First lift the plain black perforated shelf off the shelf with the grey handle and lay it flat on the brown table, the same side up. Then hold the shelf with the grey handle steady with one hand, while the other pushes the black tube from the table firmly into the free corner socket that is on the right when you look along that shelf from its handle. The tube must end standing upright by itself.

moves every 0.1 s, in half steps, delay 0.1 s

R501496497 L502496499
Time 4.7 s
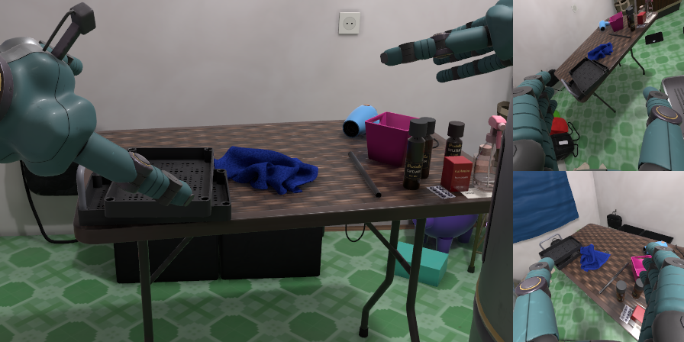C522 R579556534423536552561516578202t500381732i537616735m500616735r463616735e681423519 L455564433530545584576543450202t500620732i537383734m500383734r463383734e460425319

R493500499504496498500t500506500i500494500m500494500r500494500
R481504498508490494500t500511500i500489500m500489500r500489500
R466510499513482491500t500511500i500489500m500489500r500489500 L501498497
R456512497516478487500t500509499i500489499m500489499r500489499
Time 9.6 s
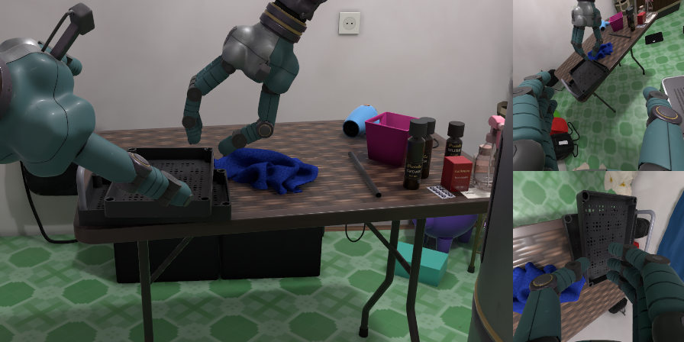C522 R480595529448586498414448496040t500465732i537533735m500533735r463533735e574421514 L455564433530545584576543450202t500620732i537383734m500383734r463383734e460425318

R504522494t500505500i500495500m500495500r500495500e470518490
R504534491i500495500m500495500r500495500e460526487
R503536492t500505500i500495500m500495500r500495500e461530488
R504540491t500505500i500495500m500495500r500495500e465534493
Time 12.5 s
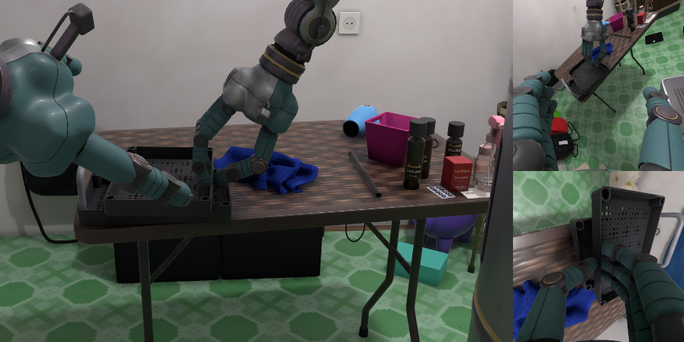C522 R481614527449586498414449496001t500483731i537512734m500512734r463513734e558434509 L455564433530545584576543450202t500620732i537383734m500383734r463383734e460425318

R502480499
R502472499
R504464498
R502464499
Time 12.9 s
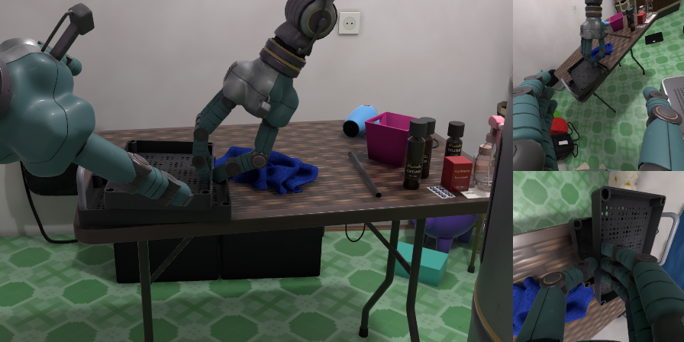C522 R481611527449586498414449496000t500483731i537512734m500512734r463513734e559431509 L455564433530545584576543450202t500620732i537383734m500383734r463383734e460425318

R502474499
hold
hold
R503496501
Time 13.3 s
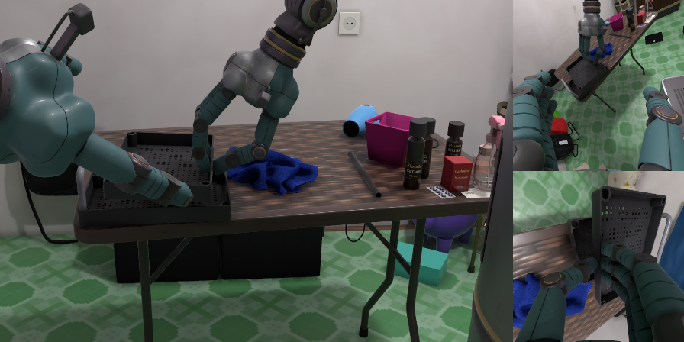C522 R481607527449586498414449495000t500483731i537512734m500512734r463512734e561427508 L455564433530545584576543450202t500620732i537383734m500383734r463383734e460425318

hold
R502494499499500503500
R502496499
hold
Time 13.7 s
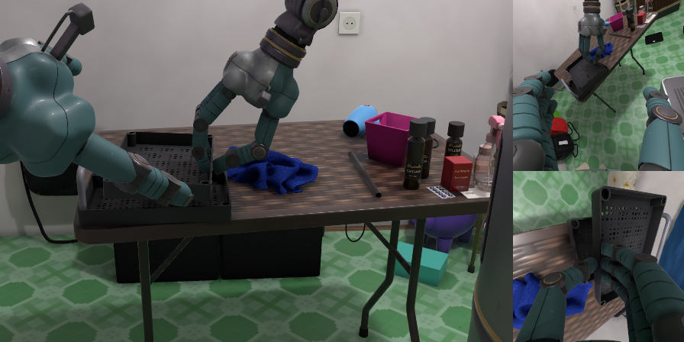C522 R480607527449586497414449496000t500483731i537512734m500512734r463512734e561427509 L455564433530545584576543450202t500620732i537383734m500383734r463383734e460425318

R504484500
R504466500
R502444504500502500500
R499432507500504500500
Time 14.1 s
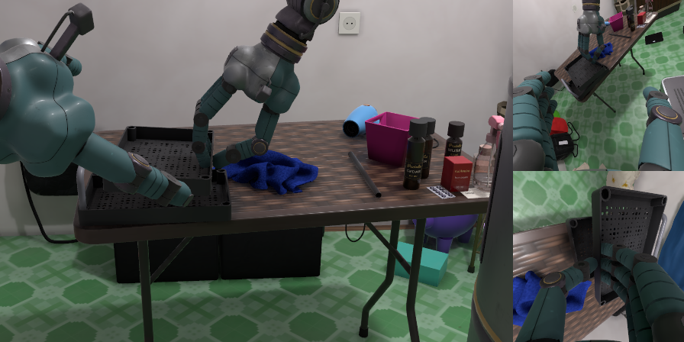C522 R481603527448586498414448496000t500483731i537512734m500512734r463512734e562425508 L455564433530545584576543450202t500620732i537383734m500383734r463383734e460425318

R492432520498512501500
R487442536498524501500
R480458553498534501500
R477470561497536499500
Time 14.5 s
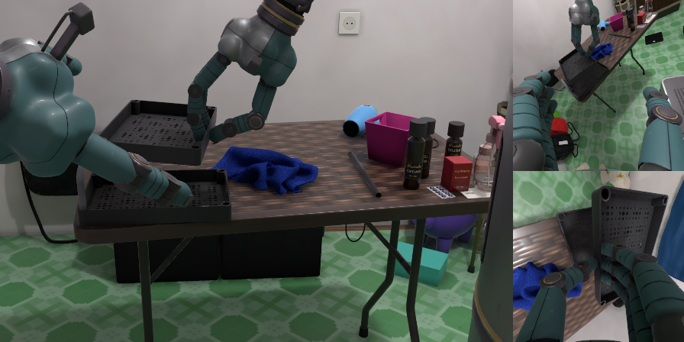C522 R478591533449586503414449506000t500483731i537512734m500512734r463512734e566416506 L455564433530545584576543450202t500620732i537383734m500383734r463383734e460425318

R475480562499538498500
R476484564500538500500
R474486560501538502500
R477488565501538502500
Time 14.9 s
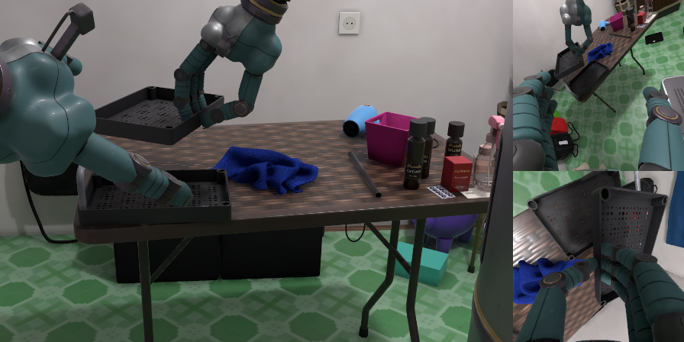C522 R473588546453587515418450530000t500483731i537512734m500512734r463512734e563415503 L455564433530545584576543450202t500620732i537383734m500383734r463383734e460425318

R475490562500538500500
R476496564502540499500
R473500563502540499500
R473502563503538501500
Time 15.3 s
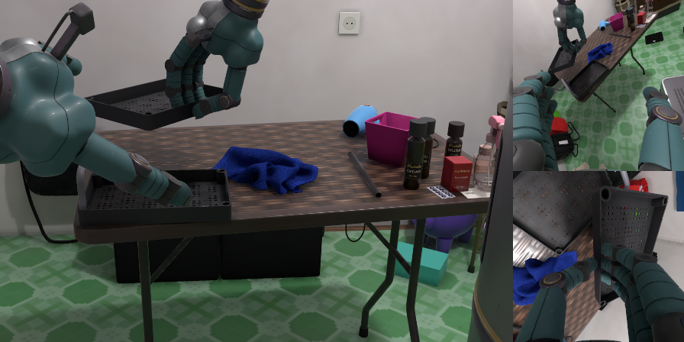C522 R468587559460588526429452551000t500483731i537512734m500512734r463512734e558418500 L455564433530545584576543450202t500620732i537383734m500383734r463383734e460424318

R474506564503538501500
R473510563503538501500e443558475
R472518564503538501500e444568477
R473526563503538501500e444580481
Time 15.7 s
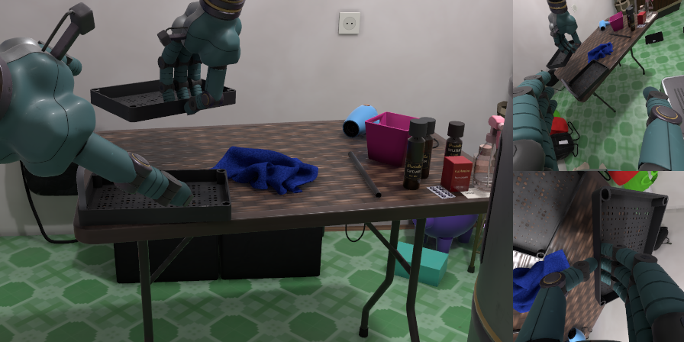C522 R463589572469588535444453569000t500483731i537512734m500512734r463512734e551426499 L455564433530545584576543450202t500620732i537383734m500383734r463383734e460424318

R479548551503530501500e448592486
R486572534504520503500e452602489
R496588518505510502500
R500584509506504504500
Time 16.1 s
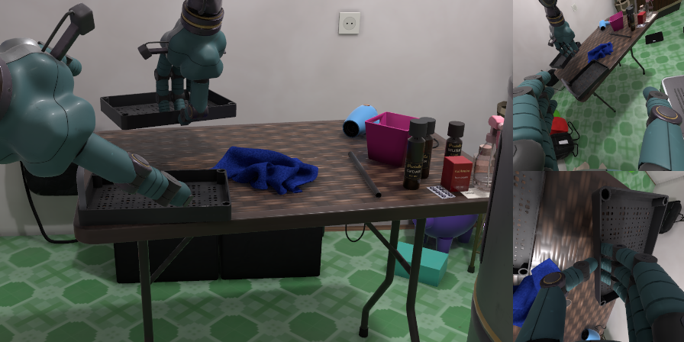C522 R459601581478589539458455579000t500483731i537512734m500512734r463512734e544442499 L455564433530545584576543450202t500620732i537383734m500383734r463383734e460424318

R501570502
R502560499
R502548499
R502540499
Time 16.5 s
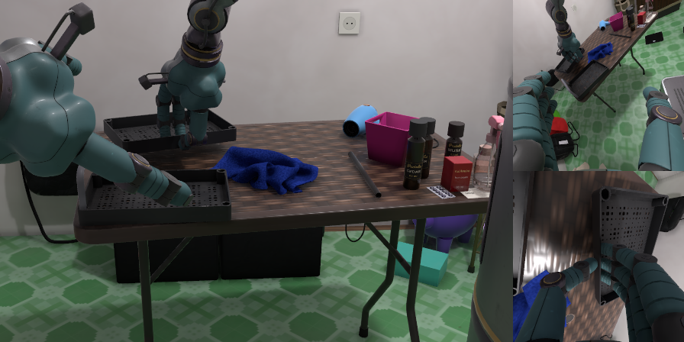C522 R458615582478589541459454579000t500483731i537512734m500512734r463512734e540456498 L455564433530545584576543450202t500620732i537383734m500383734r463383734e460424318

R502524499
hold
hold
hold
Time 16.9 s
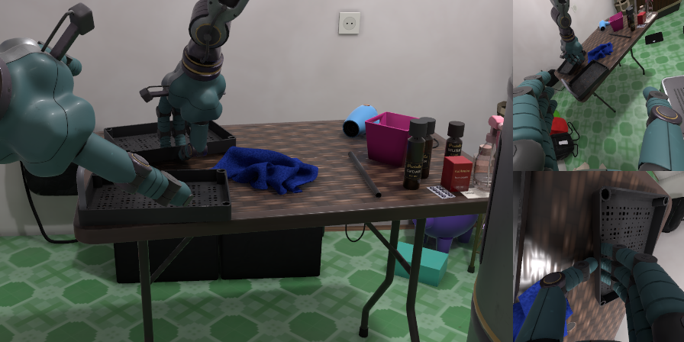C522 R458620582477588541459453578000t500484731i537512734m500512734r463512734e539462498 L455564433530545584576543450202t500620732i537383734m500383734r463383734e460424318

hold
hold
hold
hold
